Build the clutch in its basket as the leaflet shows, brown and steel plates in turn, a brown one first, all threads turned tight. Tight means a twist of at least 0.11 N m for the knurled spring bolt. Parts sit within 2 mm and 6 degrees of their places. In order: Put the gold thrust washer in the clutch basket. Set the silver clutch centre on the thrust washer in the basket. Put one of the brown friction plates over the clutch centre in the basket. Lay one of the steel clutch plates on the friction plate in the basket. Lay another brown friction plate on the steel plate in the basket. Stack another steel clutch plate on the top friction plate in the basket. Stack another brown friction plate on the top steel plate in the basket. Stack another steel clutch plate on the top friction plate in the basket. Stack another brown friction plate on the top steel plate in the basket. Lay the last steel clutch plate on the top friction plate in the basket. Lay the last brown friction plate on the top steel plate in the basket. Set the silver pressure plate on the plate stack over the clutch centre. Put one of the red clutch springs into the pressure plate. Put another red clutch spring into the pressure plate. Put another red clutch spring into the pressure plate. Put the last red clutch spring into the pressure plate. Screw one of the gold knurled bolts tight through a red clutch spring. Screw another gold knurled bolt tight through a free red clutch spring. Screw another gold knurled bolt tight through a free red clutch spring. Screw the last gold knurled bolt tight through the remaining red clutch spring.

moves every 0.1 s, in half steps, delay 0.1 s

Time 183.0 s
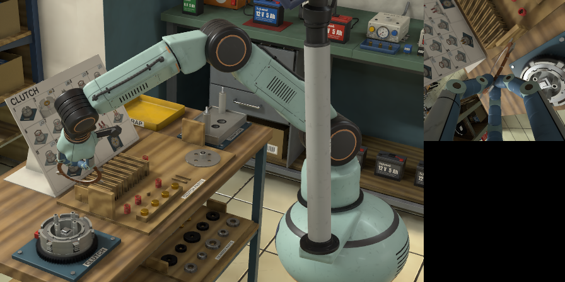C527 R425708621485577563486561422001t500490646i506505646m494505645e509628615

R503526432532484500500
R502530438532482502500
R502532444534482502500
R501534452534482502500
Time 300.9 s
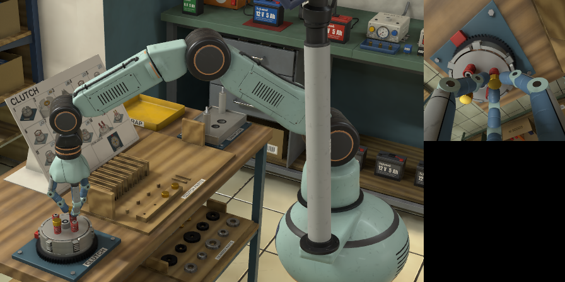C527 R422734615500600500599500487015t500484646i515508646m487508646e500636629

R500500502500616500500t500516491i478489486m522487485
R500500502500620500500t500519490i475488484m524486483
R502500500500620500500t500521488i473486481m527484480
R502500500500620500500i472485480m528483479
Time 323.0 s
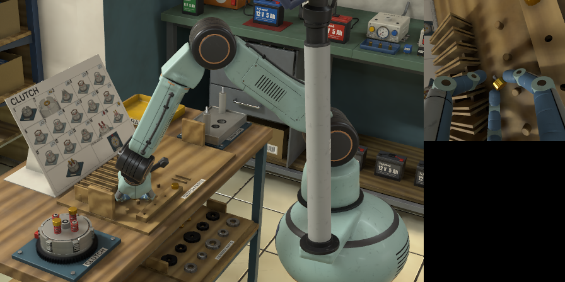C527 R454753666492574566510567426024t500481647i518511647m483510647e504631633

Rt500502499i498499499m503498498
Rt500503498i494497497m507496496
Rt500506496i490495494m510495494
Rt500506497i489494495m511495495
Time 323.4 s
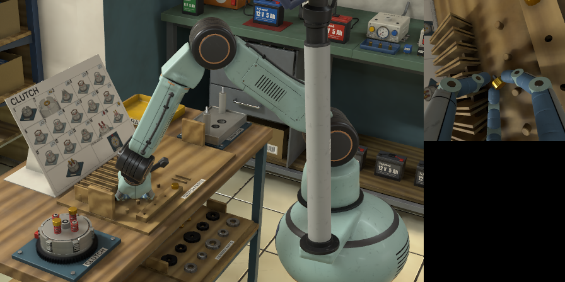C527 R454753666492574566509567426018t500486645i518509646m485507646e504631633

Ri489496495
hold
hold
R500486500m510497495
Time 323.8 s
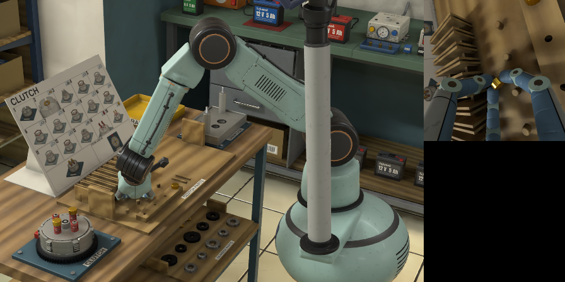C527 R454753666492574566509567426015t500488644i517507646m485506646e504631633

R500472500
R500462500
R500458496496502500500
R495450488488504503500
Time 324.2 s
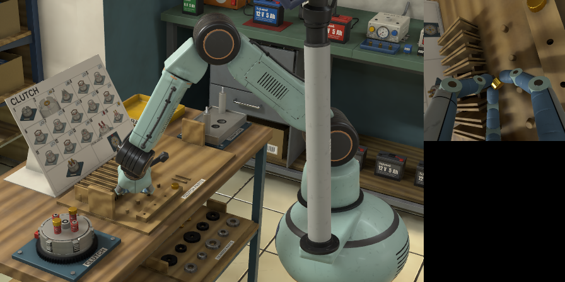C527 R454746666492575566509567426014t500488644i517507646m485506645e508626634

R489444479478506504500
R486442471472508506500
R480442463467510508500
R475452452465510508500
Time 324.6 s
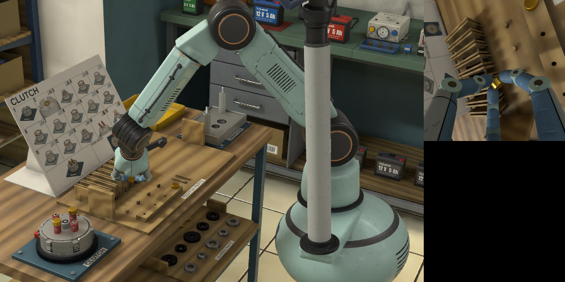C527 R452734660491584553503553415014t500488644i517507646m485506645e518617636

R472460442463510508500
R466468434463510508500
R465476429465508508500
R465482427465508508500m510498496
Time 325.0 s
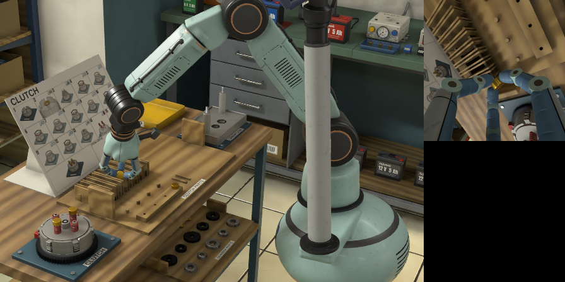C527 R445726647489595530493530405014t500488644i517507646m485506645e521614636

R463486425463510508500i489498496
R463492427463510508500
R467496432465508508500
R470500436465508508500m511498495
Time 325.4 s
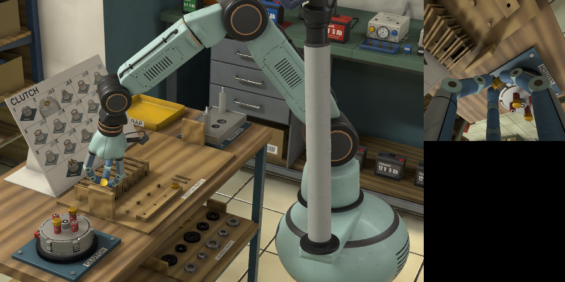C527 R437724630485599507485504401015t500489644i517507646m485506646e520615636

R472504440465508508500
R474508444463508508500i488497495
R477508452463510508500t500502499
R481508461463510508500
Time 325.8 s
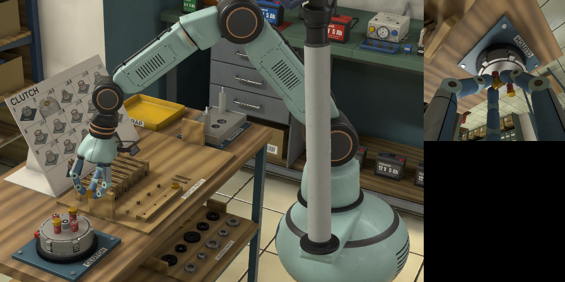C527 R431724617479596483479479405014t500489644i517507646m485506645e517617636

R484510467465508508500
R488512473465508508500
R491512479465510508500
R493512485463510508500
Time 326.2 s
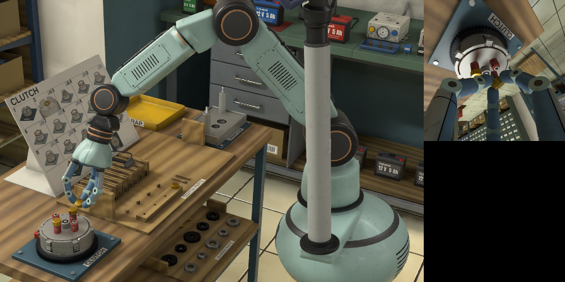C527 R427726610472588462475455415014t500489644i517507646m485506645e515619639

R497512492463508510500
R498512496465508510500
R498514498467508508500
R498518500478506504500
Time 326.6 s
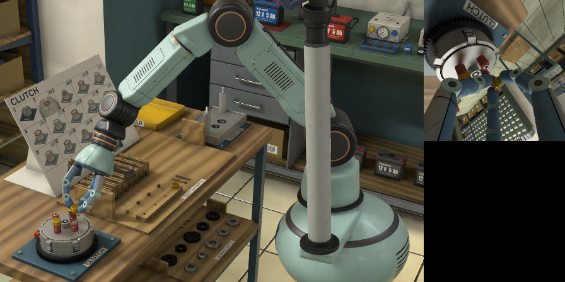C527 R426727607463574443473433431014t500489644i517507646m485506645e513622643

R498522500488504503500
R500514500
R502508500
hold
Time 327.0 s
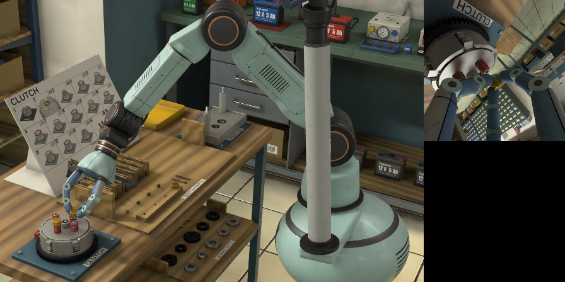C527 R426731607460568439473427437014t500489644i517507646m485506645e510624644

Ri488498495
hold
hold
R498502500498500502500
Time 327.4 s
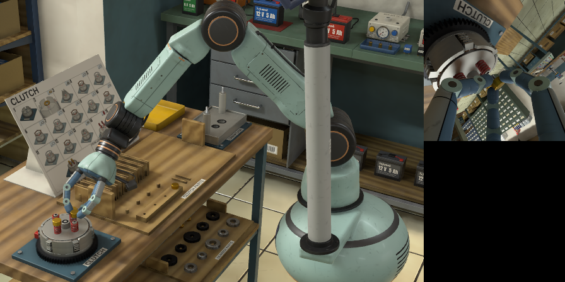C527 R426731607460568439472427437014t500489644i517508646m485506645e510624644

R498506502
R498508504498500502500i488497495m511499495
R498508504498500504500
hold
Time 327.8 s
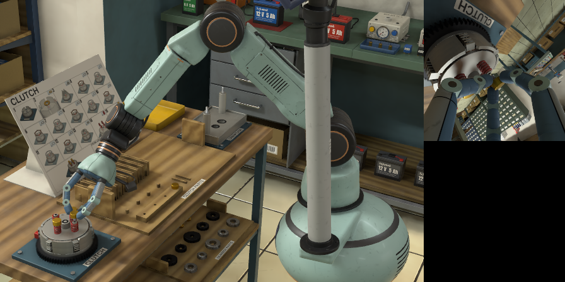C527 R426732608459567438474426438015t500489644i517508646m485506645e509625645

hold
hold
R500504500
R500508500
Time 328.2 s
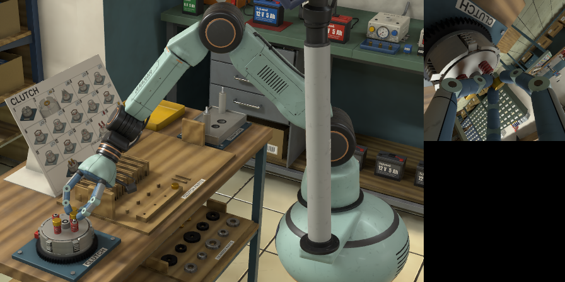C527 R426733608459566437474426438015t500489644i517508646m485506645e509625645

R498510500
R498510500
R500508500
hold
